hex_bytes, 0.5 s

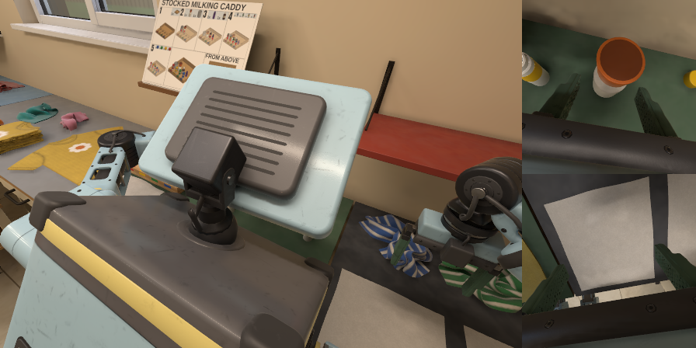R 338 403 275, 0 100 0, 87 0 -50, 110. L -32 536 828, 33 77 55, 86 0 -51, 70. Base. Camera 607, 3 57 82, 100 -5 0

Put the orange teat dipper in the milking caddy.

80080080080080080000082F80599A7F78047F9661800800800
